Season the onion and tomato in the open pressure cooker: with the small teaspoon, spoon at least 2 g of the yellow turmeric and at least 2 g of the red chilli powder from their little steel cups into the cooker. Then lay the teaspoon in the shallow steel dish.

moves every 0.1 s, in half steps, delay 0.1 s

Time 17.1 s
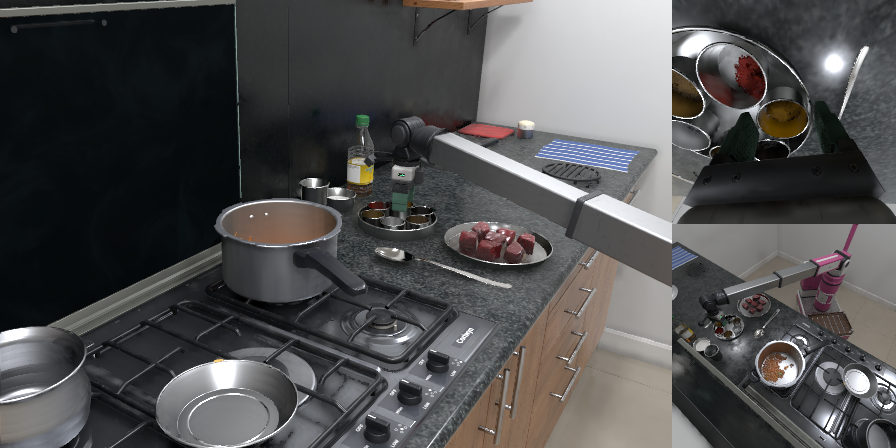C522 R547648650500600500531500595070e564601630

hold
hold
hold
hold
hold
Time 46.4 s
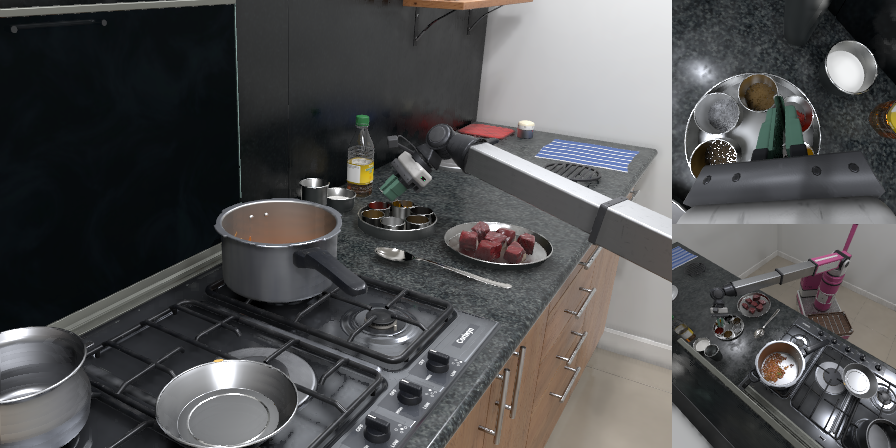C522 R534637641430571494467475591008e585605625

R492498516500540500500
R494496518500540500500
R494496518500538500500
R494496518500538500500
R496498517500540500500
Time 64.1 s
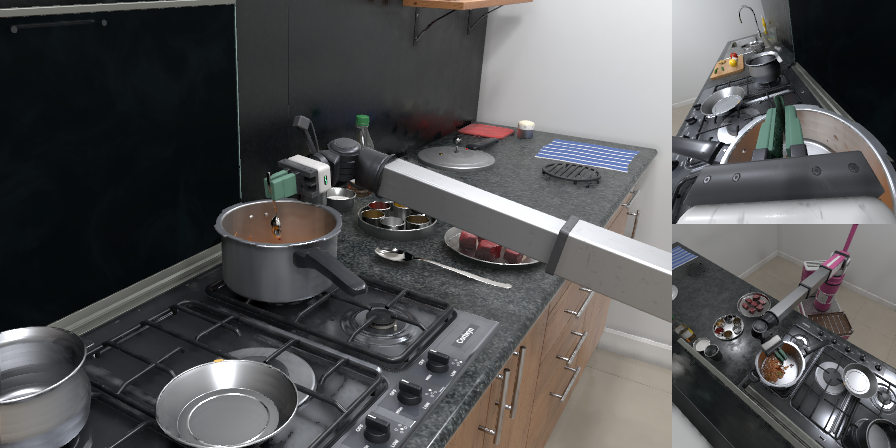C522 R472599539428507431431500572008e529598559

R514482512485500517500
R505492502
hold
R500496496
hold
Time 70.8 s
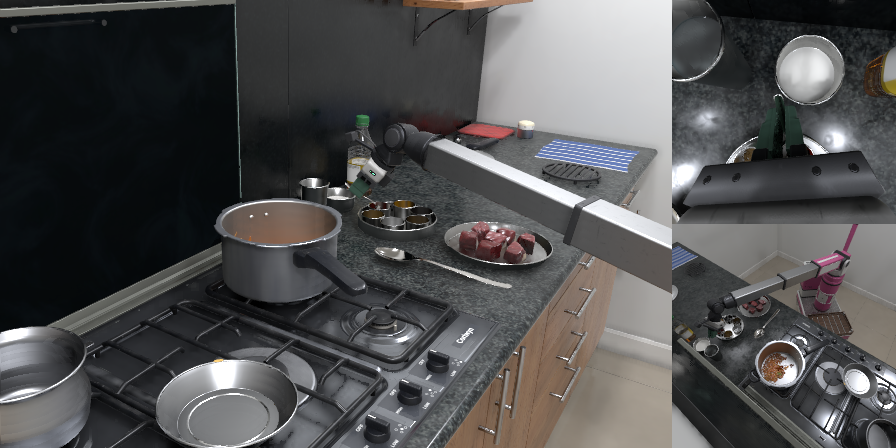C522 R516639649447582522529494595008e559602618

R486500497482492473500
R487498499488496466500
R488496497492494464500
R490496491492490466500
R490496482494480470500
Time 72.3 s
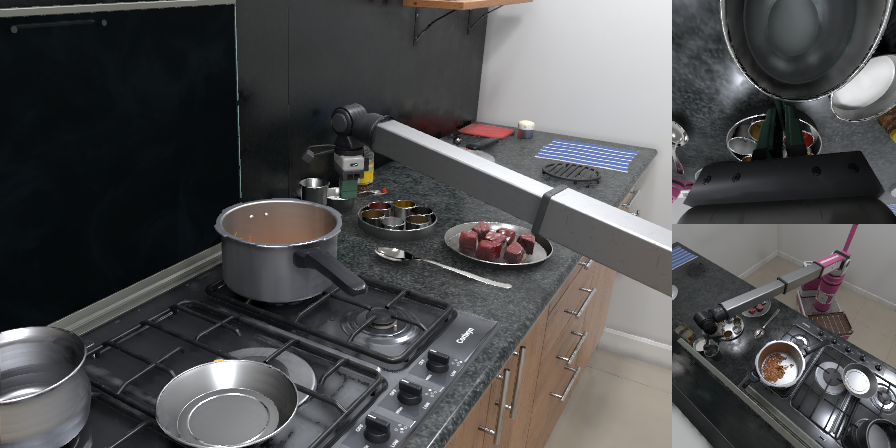C522 R511638637502600500476500597008e529592620

hold
R499496498
hold
hold
R500494500
hold
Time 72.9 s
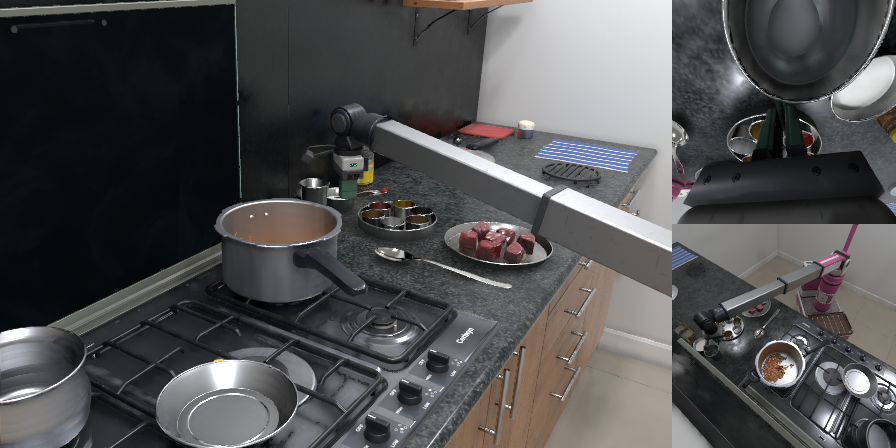C522 R511638637502600500476500597008e529592620

hold
hold
R494490485500498500500
R488480471500496500500
R476462447501492497500
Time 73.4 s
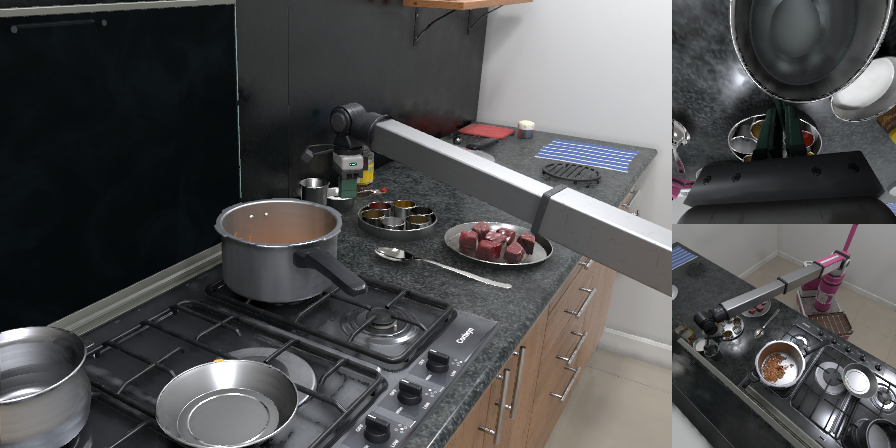C522 R510637636502600500475500597008e528591619

R466450430501490497500
R455438408502488495500
R452432397502488495500
R446430388500486496500
R446434386501484497500
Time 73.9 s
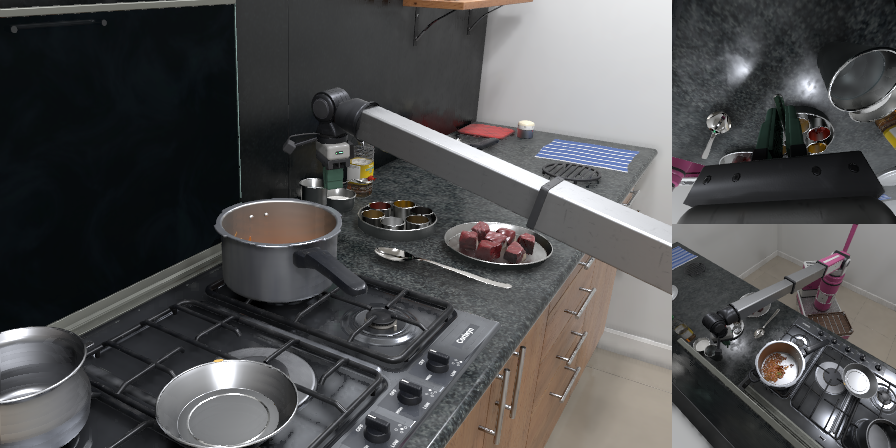C522 R500623615505600502466500594008e519580601

R443444381501484497500
R444452378501484497500
R440460373499484498500
R440470373500484500500
R439482371500482500500
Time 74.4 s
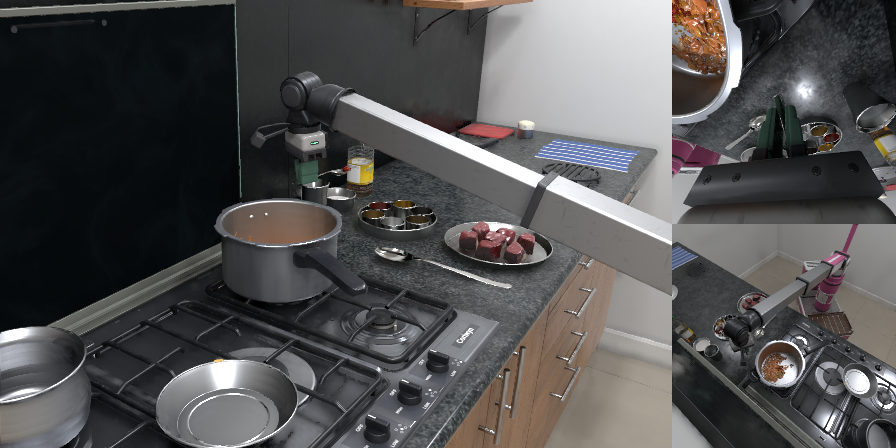C522 R486611585507600503453500588008e505568573

R439488371499482503500
R439492370499482503500
R441494371497484503500
R442494373496484506500
R444492378490484513500
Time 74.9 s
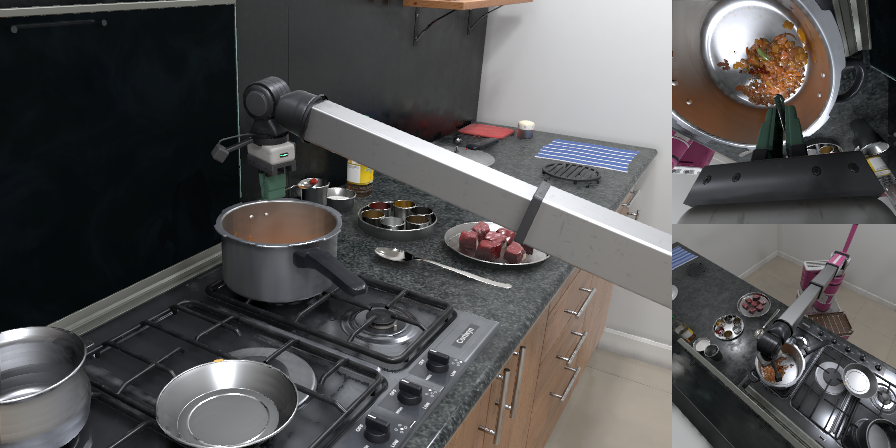C522 R470609552505600503440500580008e492566542

R452488392476486530500
R461484412460488545500
R475480437450490556500
R488478455447492559500
R505482485445496560500
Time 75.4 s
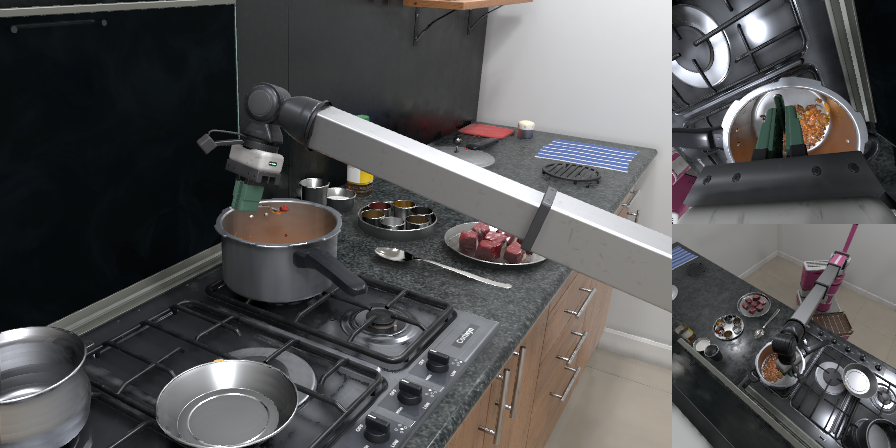C522 R460607529473593475431500573008e494566530

R516486506444500558500
R525492522444500558500
R531494528446500557500
R536488535447500555500
R539480536448500552500
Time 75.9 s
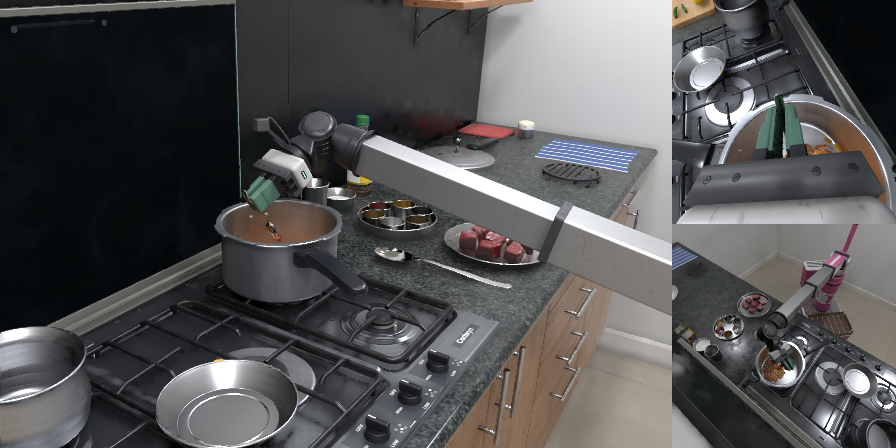C522 R465605532437548439431500572008e516583547

R542460539450500551500
R542450537454500550500
R536452533462500540500
R526466521473500529500
R514482512485500515500
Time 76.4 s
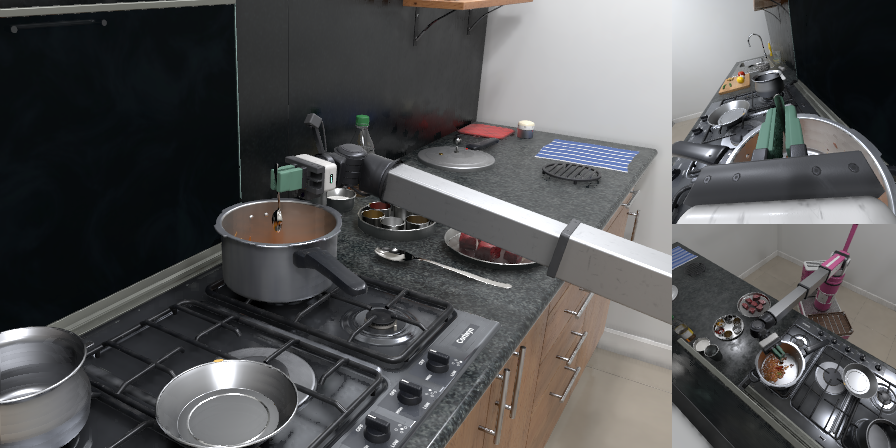C522 R474596541428494431431500572008e530601561

R505492502
hold
hold
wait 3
R500498494
hold
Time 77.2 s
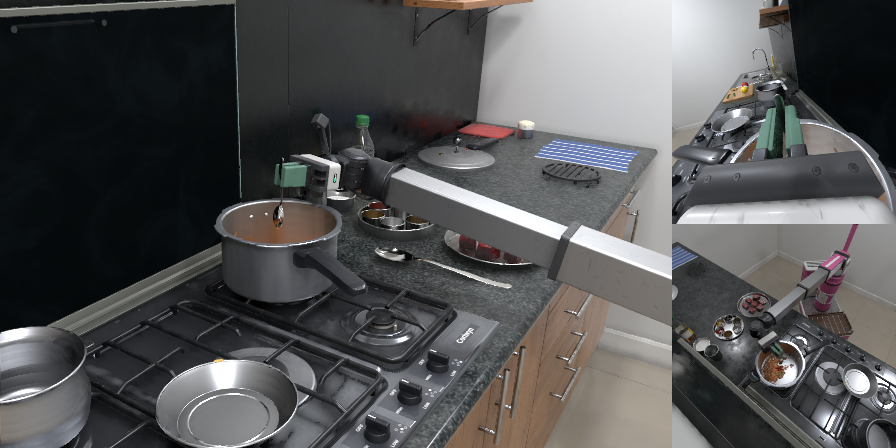C522 R476595542428488431431500572008e532603562

hold
hold
R501484497508500492500
R501472497517500484500
R501456497531500470500
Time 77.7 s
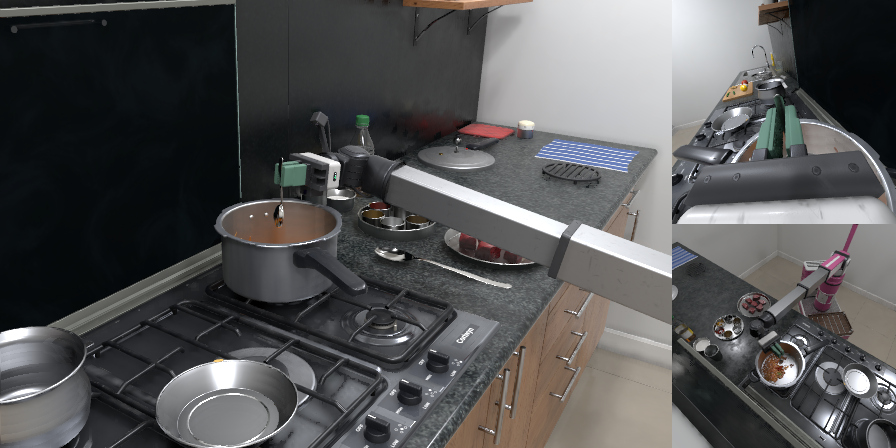C522 R476593542428492431431500572008e532602562

R503450501539502460500
R513452510546506450500
R523470525547512447500
R538498549541524448500
R550526572536534452500
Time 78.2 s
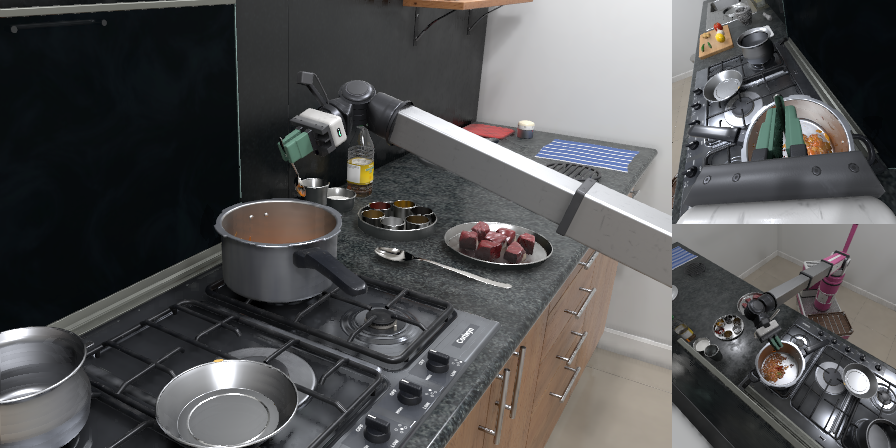C522 R479584546432544441435500576008e533571561

R559544588532538452500
R560550596527540452500
R563552604525540451500
R568554610522540449500
R574556614518540449500
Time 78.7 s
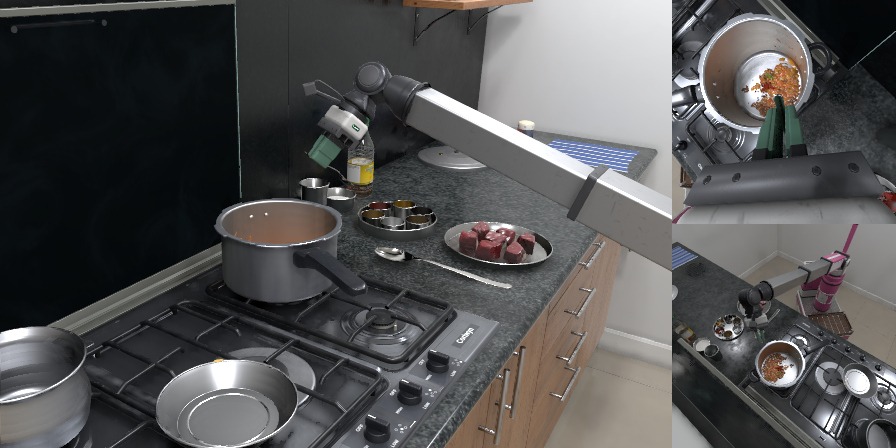C522 R494596570445581478464501593008e541563565

R578556619513540449500
R585554620508540453500
R591550622505538461500
R594546621502536469500
R599542621500534474500
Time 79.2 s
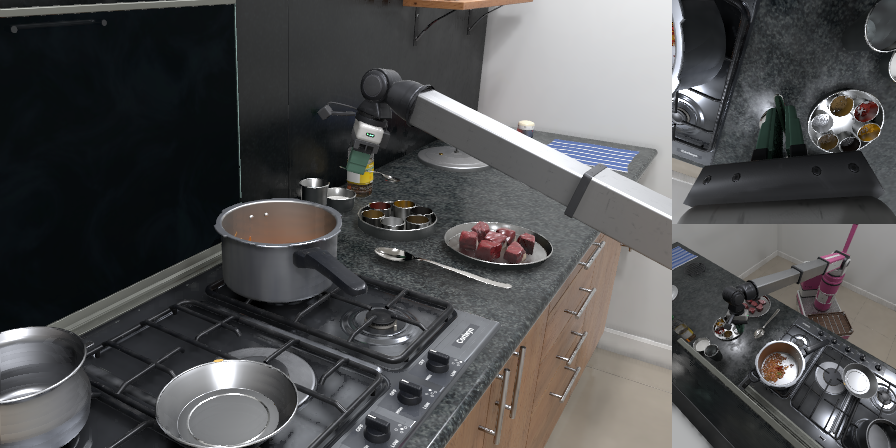C522 R515610601477597500499500600008e545567583

R600538619499534481500
R604534617498534486500
R605532614497534488500
R604532612497532488500
R606532612497532488500
